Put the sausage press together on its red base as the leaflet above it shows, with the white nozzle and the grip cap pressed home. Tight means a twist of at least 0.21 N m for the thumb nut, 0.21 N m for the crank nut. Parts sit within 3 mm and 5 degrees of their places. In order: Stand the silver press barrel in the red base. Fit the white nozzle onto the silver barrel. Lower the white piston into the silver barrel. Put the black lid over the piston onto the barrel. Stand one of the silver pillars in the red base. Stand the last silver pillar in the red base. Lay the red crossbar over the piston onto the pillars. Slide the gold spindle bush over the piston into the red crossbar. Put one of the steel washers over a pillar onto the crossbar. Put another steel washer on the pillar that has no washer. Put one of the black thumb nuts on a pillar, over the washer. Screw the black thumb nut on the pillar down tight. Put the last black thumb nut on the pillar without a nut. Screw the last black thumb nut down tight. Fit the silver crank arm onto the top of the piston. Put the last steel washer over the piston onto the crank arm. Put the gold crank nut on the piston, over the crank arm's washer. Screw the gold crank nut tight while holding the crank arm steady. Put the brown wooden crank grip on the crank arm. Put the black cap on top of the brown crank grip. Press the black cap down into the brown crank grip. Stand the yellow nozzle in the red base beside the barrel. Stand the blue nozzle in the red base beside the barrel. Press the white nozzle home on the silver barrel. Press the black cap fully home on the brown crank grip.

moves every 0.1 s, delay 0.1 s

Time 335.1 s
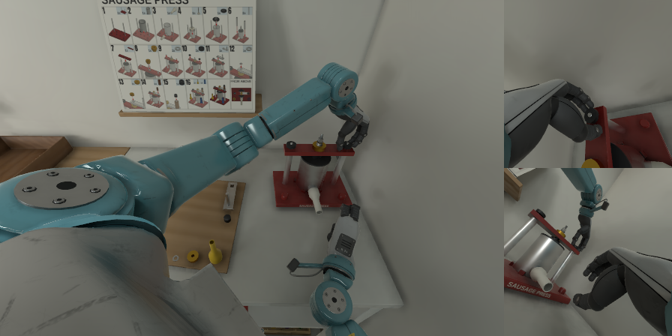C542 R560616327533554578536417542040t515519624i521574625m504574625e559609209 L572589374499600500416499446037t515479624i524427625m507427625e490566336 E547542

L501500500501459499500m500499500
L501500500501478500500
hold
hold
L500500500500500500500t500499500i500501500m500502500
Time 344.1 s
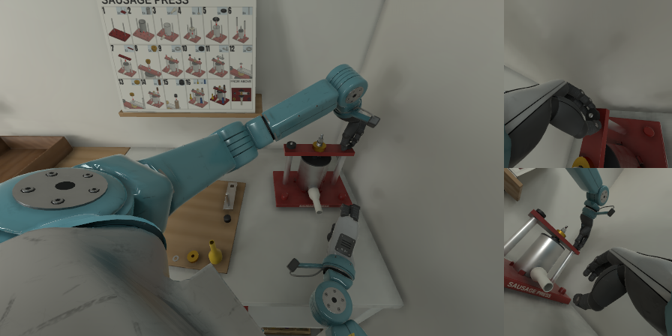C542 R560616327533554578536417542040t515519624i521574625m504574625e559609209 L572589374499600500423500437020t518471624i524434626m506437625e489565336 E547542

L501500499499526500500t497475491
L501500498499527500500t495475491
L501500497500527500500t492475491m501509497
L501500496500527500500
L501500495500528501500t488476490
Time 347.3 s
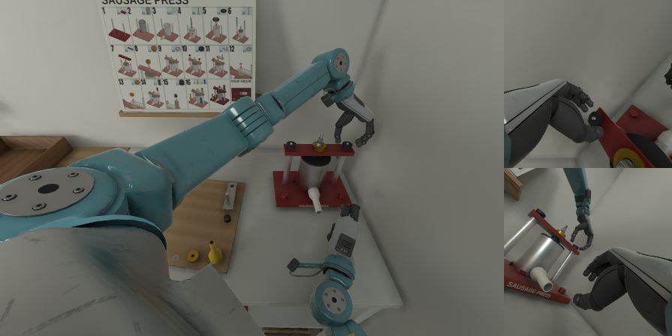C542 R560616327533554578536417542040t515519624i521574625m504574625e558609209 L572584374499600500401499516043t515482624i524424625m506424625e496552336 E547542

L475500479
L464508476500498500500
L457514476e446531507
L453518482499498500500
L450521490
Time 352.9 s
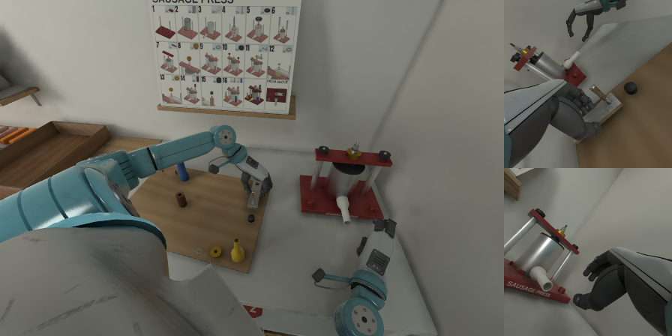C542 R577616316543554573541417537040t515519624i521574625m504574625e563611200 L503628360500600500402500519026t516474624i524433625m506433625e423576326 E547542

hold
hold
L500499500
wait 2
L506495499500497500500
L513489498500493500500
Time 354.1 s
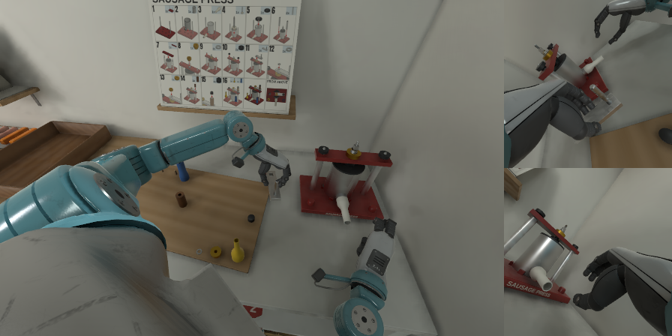C542 R577616316543554572541417537040t515519624i521574625m504574625e563611200 L519613358499600500401499490026t516474624i524433625m505433625e429576330 E547542

L531462495499478499500
L527462496500478500500
L525463497500477500500
L524466500499477499500
L525469501499478499500
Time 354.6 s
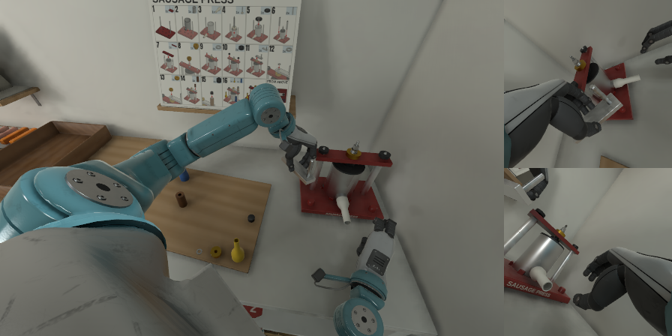C542 R577616316543554572541417537040t515519624i521574625m504574625e563611201 L534593356500600499413500450026t516474624i524433625m505433625e446577336 E547542

L528471503499478500500
L533473504500478500500
L539475505500478500500
L543477506500478500500t502468488
L548480507500478500500
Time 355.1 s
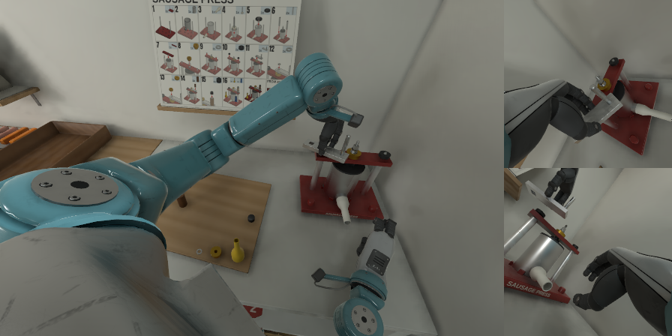C542 R577616316543554572541417537040t515519624i521574625m504574625e563611200 L552579359501600498440499420026t516474624i524433625m505433625e473572338 E547542

L551484508500478500500
L551487508500478500500
L549491508500479500500e552465478
L540497506500482499500e540467480
L529503505500487499500e528476482
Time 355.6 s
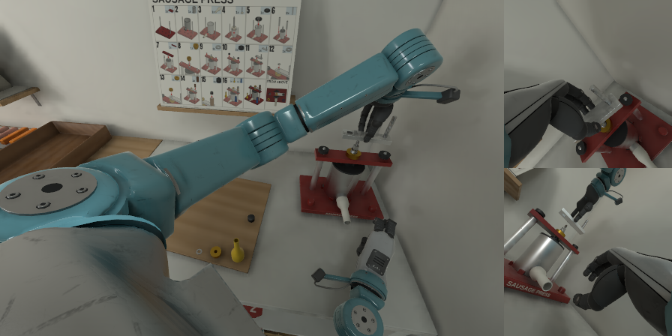C542 R577616316543554572541417537040t515519624i521574625m504574625e563611201 L578571363501600498477498403026t515474624i524433625m505433625e504557330 E547542

L516509504500493499500
L507512502501497499500
hold
L500503500
hold
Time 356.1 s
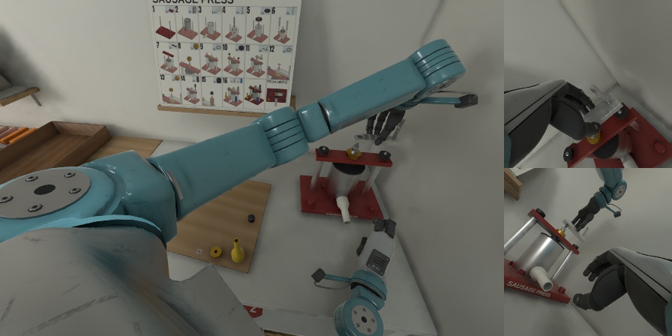C542 R577616316543554572541417537040t515519624i521574625m504574625e563611200 L584575364502600499487499401026t515474624i524433625m505433625e512551325 E547542

hold
L500503500500499500500
L500505500501498500500
L501507500501498501500
L501508500
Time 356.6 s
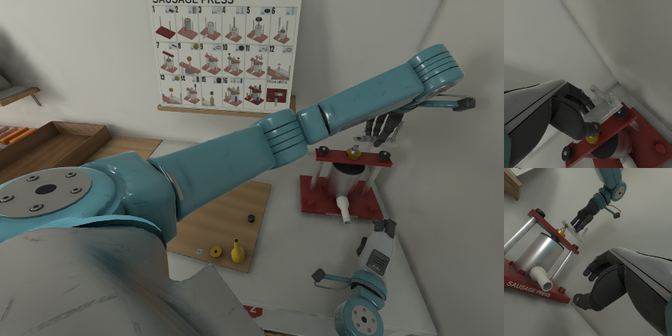C542 R577616316543554573541417537040t515519624i521574625m504574625e563611200 L584577364502600500488500401026t515474624i524433625m505433625e512552325 E547542

L500509500
L499508500
L499505500
hold
hold
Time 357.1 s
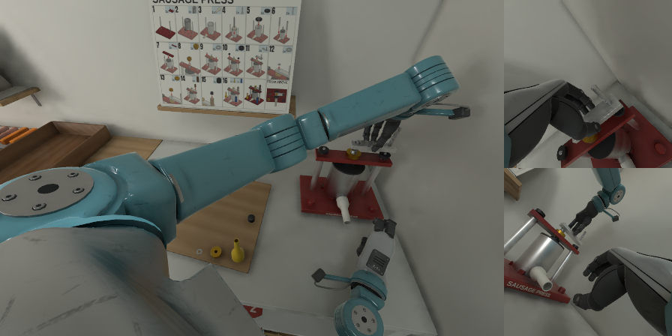C542 R577616316543554573541417537040t515519624i521574625m504574625e563611200 L584581364501600500489500401026t515474624i524433625m505433625e512554324 E547542

hold
L500503500
L500507500t502475492i498513496m500512495
L500506500t500491498i499504499m500504499
L500503500t500501500i500499500m500499500
Lt500501500i500499500m500499500
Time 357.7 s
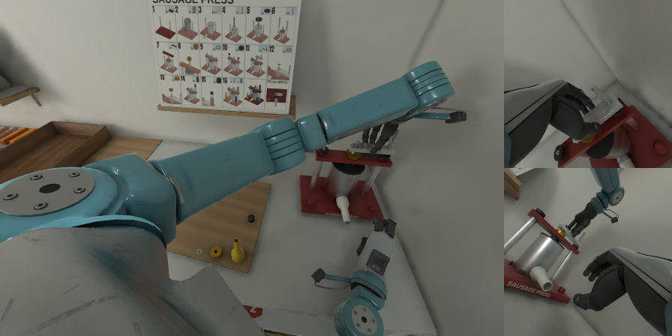C542 R577616316543554573541417537040t515519624i521574625m504574625e563611200 L584583364501600500489500401027t515474624i524433625m506433625e512555324 E547542

Lt500501500i500498500m500498500
Lt500502500i500498500m500498500
Lt500506500i500495500m500495500
Lt500508500i500493500m500493500
Lt500505500i500495500m500495500
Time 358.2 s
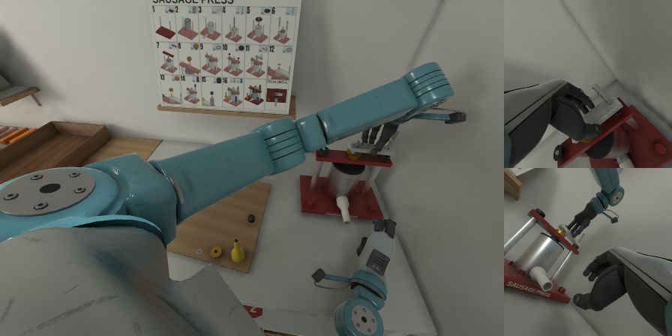C542 R577616316543554573541417537040t515519624i521574625m504574625e563611201 L584583364501600500489500401032t515477625i524430626m506430626e512556324 E547542

hold
Lm501499500
L500496500t500499500
L500491500
L500492500
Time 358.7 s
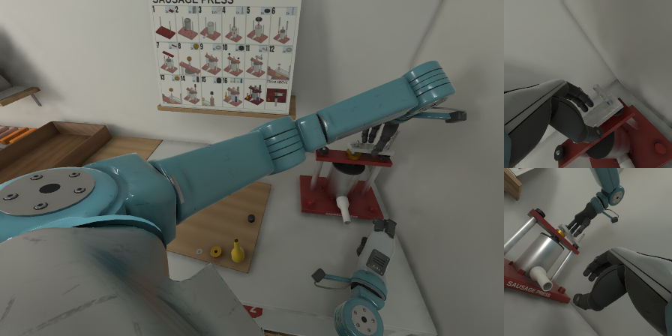C542 R577616316543554573541417537040t515519624i521574625m504574625e563611201 L584582364501600500489500401044t515483625i524424626m507424626e512555324 E547542

hold
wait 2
Lt500502500i499497500m500503499
Lt500510501i497488501m499516490
Lt500521501i495478501m498526474
Lt500526499i494475498m499529459
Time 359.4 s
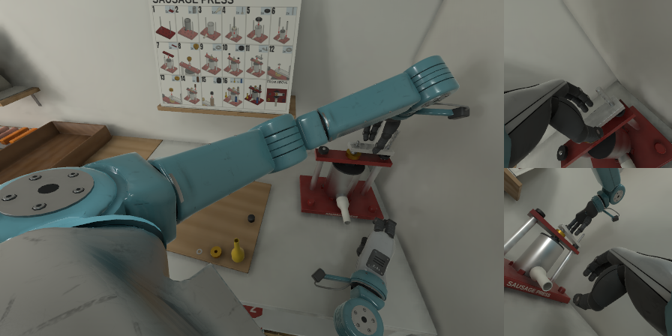C542 R577616316543554573541417537040t515519624i521574625m504574625e563611201 L584580364501600500489500401045t515484625i523420626m506429623e512554324 E547542

Lt501521497i494482496m502517461
Li496492497m502507475
Lm500501489
Lm500500496
hold
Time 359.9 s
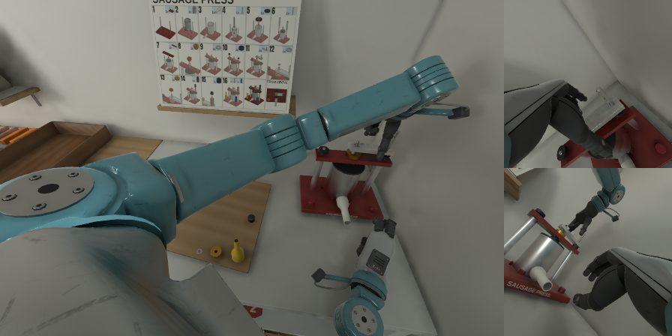C542 R577616316543554573541417537040t515519624i521574625m504574625e563611201 L584580364501600500489500401069t515512623i516398625m506457576e512554324 E547542

hold
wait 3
Le504508494
Le507512490
Le507512489
L500499500501500500500e507509489
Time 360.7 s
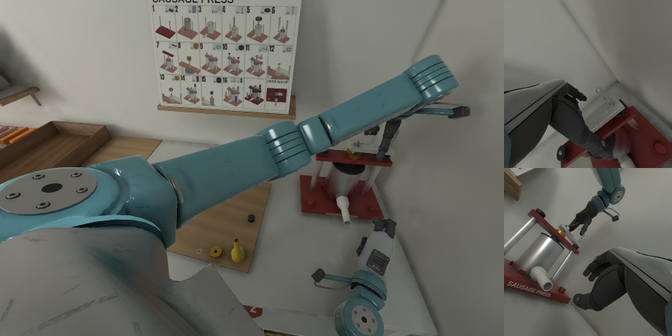C542 R577616316543554573541417537040t515519624i521574625m504574625e563611200 L584580364501600499489500401071t516512623i515397625m506456575e513557322 E547542

Le504506492
L500500500
hold
hold
hold
hold
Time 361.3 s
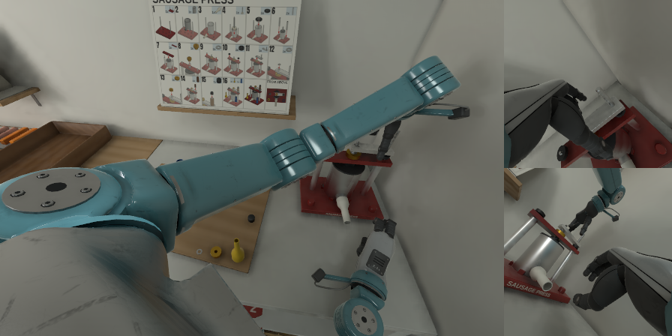C542 R577616316543554573541417537040t515519624i521574625m504574625e563611200 L584580364501600500489500401071t516512623i515397624m506456575e515560319 E547542

L494498498500503500500t500489502i500507501
L486495496500508500500t500484501i500512501
L473493494500515500500t500484498i500512500e471522520
L462494491500521500500t500488493e458524526
L456499489500524500500t500489486i500507491e452526524
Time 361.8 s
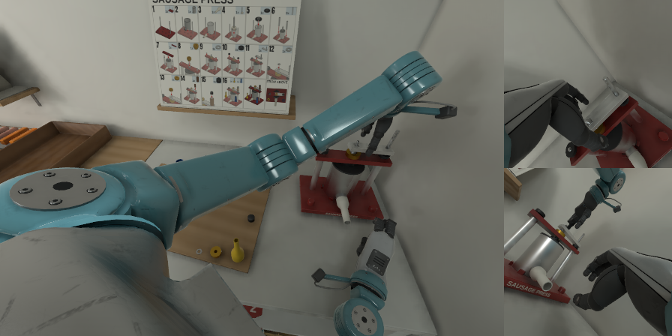C542 R577616316543554573541417537040t515519624i521574625m504574625e563611201 L576578362502600501473501404048t516496623i515410626m506456575e508565324 E547542

L455503487499526500500t500490485i500511483
L454509487499527501500t501489488i501511483
L454514487500526501500t501487494i501509489
L455518487499526501500t501490498i501510497
L456520487499526501500t500496500i500505500
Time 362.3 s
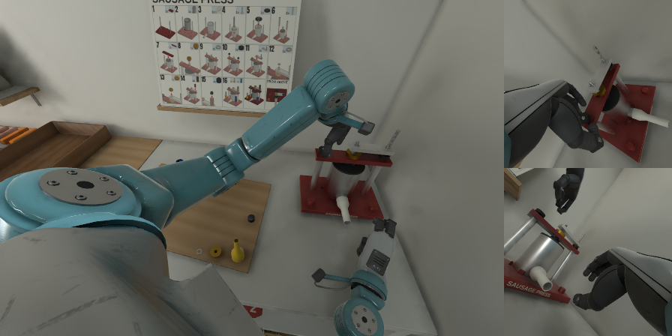C542 R577616316543554573541417537040t515519624i521574625m504574625e563611200 L552582355502600501432502426023t517479607i516425608m506456575e482579332 E547542

L456521487499526500500i501505500
L456522486499527500500i501504500
L456523485499527500500
L456523485500526501500t501497499
L457522485500526501500t500499499i500502499
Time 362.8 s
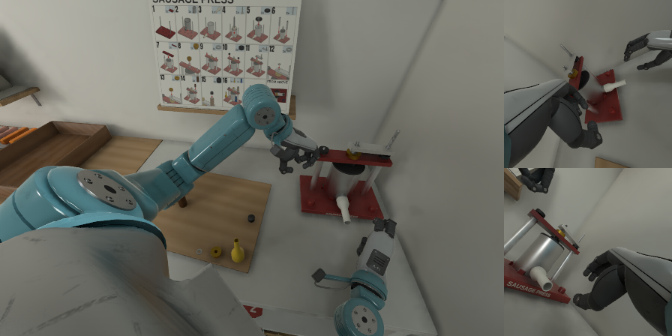C542 R577616316543554573541417537040t515519624i521574625m504574625e563611200 L529594347501600500406501467017t517476607i518433608m506456575e451587329 E547542

L457522485499526500500t501494498i501506498m500500497
L457522485499526500500t500499500i500501500m500500499
L457522485500526500500t500496499i500504499m500500498e462499478
L457521485500526501500t500500501i499497501m500500502e469501477
L457521484500526501500
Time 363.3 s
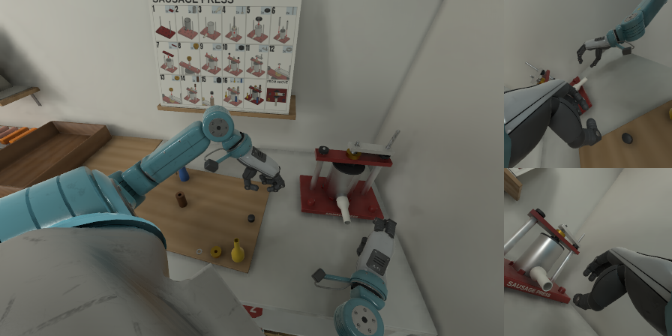C542 R577616316543554573541417537040t515519624i521574625m504574625e563611200 L506605339501600500401501514010t517472606i518437607m506456573e425587319 E547542

L458522484500526501500
L458522483500526501500
L459522481500526501500
L460522479500526501500
L461522477500526501500
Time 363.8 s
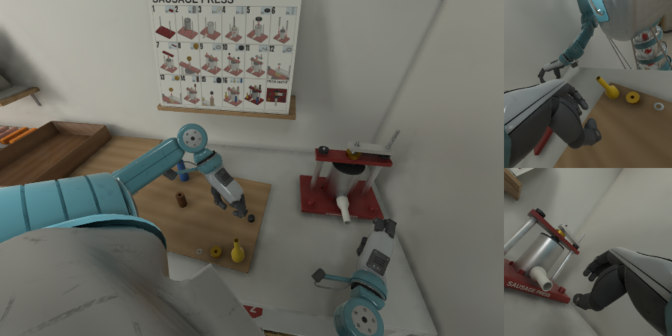C542 R577616316543554573541417537040t515519624i521574625m504574625e563611200 L486615330501600500416501555012t517472607i517434608m506456575e412586307 E547542

L463522474500526501500
L468521471500525501500e482486487
L473519471500524501500e483484490
L480514476500518501500
L488509484500511501500
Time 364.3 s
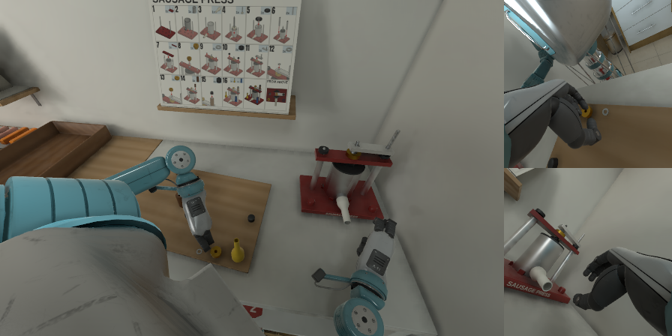C542 R577616316543554573541417537040t515519624i521574625m504574625e563611200 L467627315501600500453500588012t517472607i517434608m506456575e403581297 E547542

L495505492499505501500
hold
L500500500500500500500
hold
L500500500
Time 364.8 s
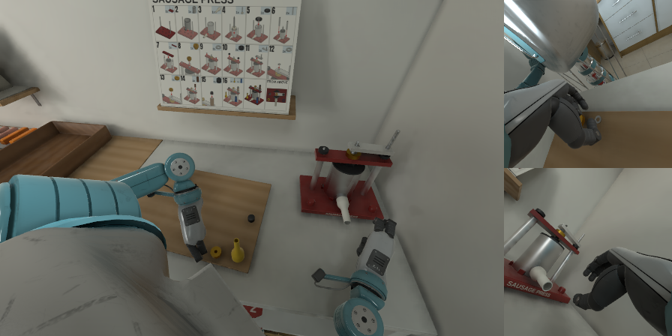C542 R577616316543554573541417537040t515519624i521574625m504574625e563611200 L465629312500600500459500591012t517472607i517434608m506456575e401580295 E547542

L500502500
L500509500
L500516499
L501518499
L500517499
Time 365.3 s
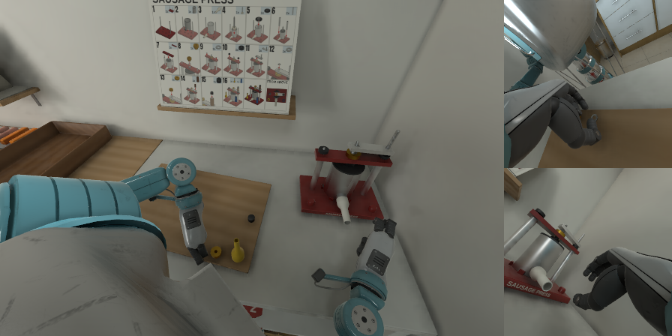C542 R577616316543554573541417537040t515519624i521574625m504574625e563611201 L465633311500600500459500591012t517472607i517434608m506456575e401581295 E547542

L500510500
hold
L500501500
Lt500495500i500504501
hold
Li500504501
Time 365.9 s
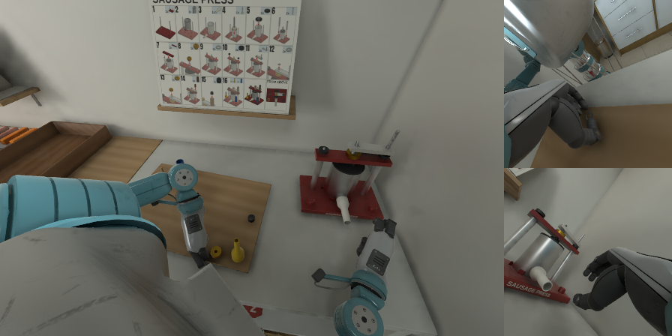C542 R577616316543554573541417537040t515519624i521574625m504574625e563611201 L465637311500600500459500591012t517472606i517434607m506456575e402582294 E547542

Li500505500
Lt500499500i500505500
Lt500499500
Lt500498500i500504500
Lt500497500i500504500
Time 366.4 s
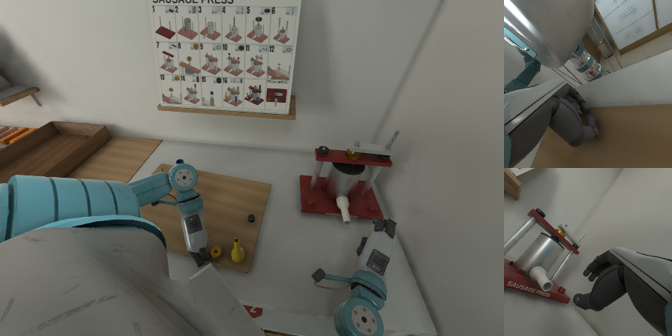C542 R577616316543554573541417537040t515519624i521574625m504574625e563611201 L465636311500600500459500591003t517467607i518441608m506456575e402582294 E547542

Lt500500499i500501499m500500499
Lt501498498i501503498m500500497
L500499501
L500495500t501497498i501504499m500500497
L500492500m500500497
L500491500m500500497
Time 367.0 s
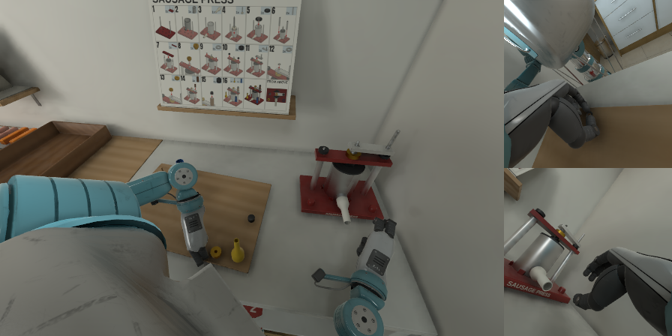C542 R577616316543554573541417537040t515519624i521574625m504574625e563611200 L465635311500600500459500591003t518467606i519441608m506456571e402582294 E547542

L500492500m500500497
hold
Lt499497499m500500497
hold
hold
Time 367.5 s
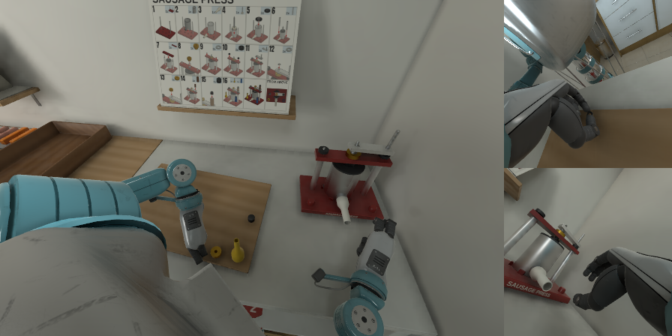C542 R577616316543554573541417537040t515519624i521574625m504574625e563611201 L465633311500600500459500591003t518467606i519441608m506456568e401581294 E547542

L504495505500499500500m500499498
L510489510500497500500
L519481517500495500500
L527475523500493500500
L534472526500491500500
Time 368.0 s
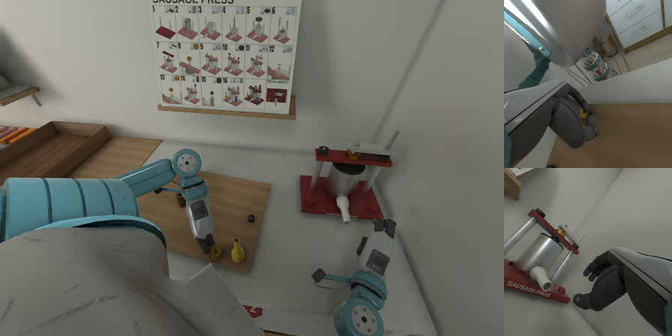C542 R577616316543554573541417537040t515519624i521574625m504574625e563611201 L470627317500600500454500589003t517467607i519441608m506455565e404581299 E547542

L538472525500491500500
L541474524500491499500
L543476523500490499500
L545477522500490499500e534500530
L546477521500490499500e538504526
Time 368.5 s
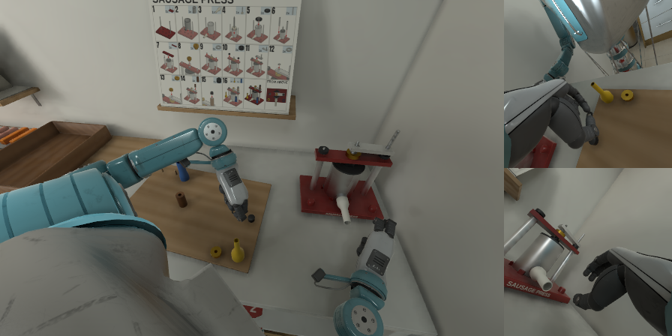C542 R577616316543554572541417537040t515519624i521574625m504574625e563611201 L491613330500600500439500579003t517467607i519441608m506455565e416578319 E547542

L547478520500490499500e542505523
L547478520501491499500e544504520
L547478520501491498500
L547478519501490498500
L547479519500490499500
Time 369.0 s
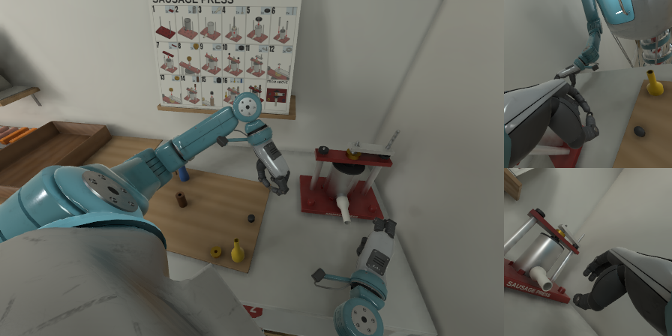C542 R577616316543554572541417537040t515519624i521574625m504574625e563611201 L516601341501600500426501568003t517467607i519441608m506455565e439580331 E547542

L547479519500491499500
L547479520501491499500
L547479520501490499500
L547478519501490499500
L547478519501490499500
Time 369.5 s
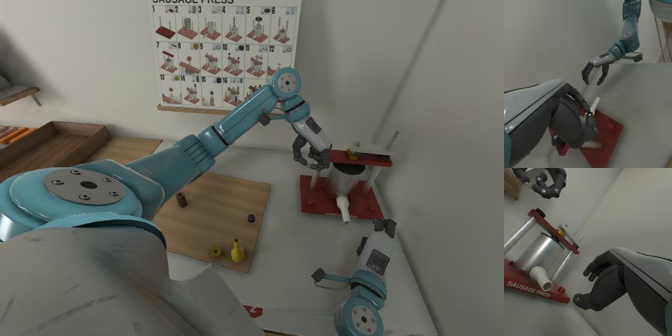C542 R577616316543554572541417537040t515519624i521574625m504574625e563611201 L541590351501600500416501554003t517467607i519441608m506455565e464575338 E547542

L546478519501491499500
L546479520501491499500
L546479520501491498500
L543482518501491498500
L534489514501492499500
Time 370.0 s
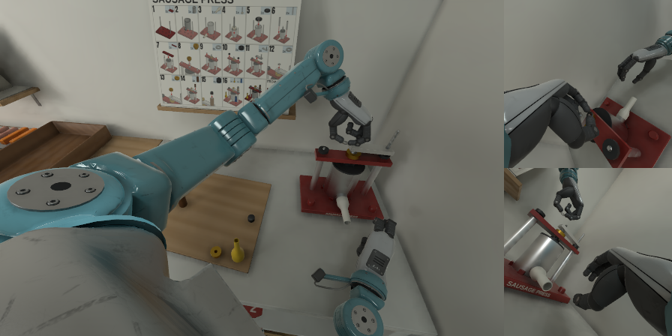C542 R577616316543554572541417537040t515519624i521574625m504574625e563611201 L566579362502600500408502539003t517467607i519441608m506455565e488561338 E547542

L524497510501495499500
L513506506501497499500
L505510503
L501508501
L500503501t501497499i500504498
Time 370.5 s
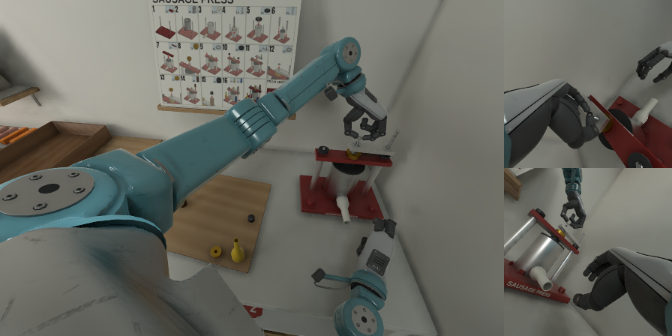C542 R577616316543554573541417537040t515519624i521574625m504574625e563611201 L574579365502600501405502532003t517467607i519441608m506455565e498553335 E547542

hold
hold
L500502499499500501500
L500503499
L500505499499500501500
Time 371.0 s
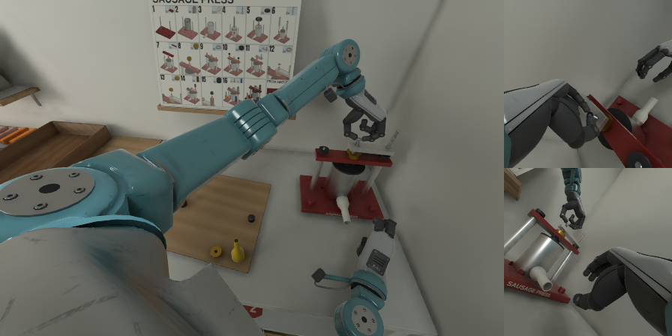C542 R577616316543554573541417537040t515519624i521574625m504574625e563611200 L574580365502600501405501532004t518467607i518442608m506455565e498553335 E547542

L500506499
L500505500
L500502500
hold
hold
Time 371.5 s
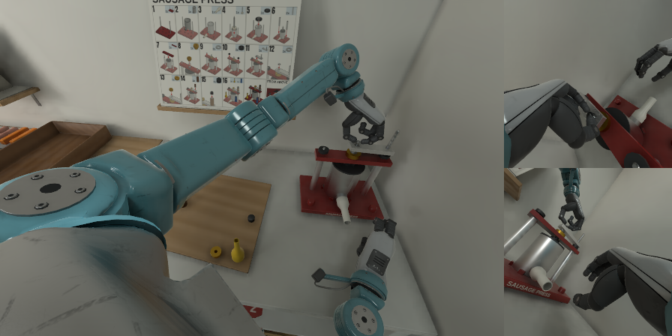C542 R577616316543554573541417537040t515519624i521574625m504574625e563611200 L574582365501600500405501532004t518467607i518442608m506455565e498554335 E547542

L500504500
L500508500t500497499i500502499
L500507500t500499500i500501500
Lt500501500i500499500
L500501500t500502500
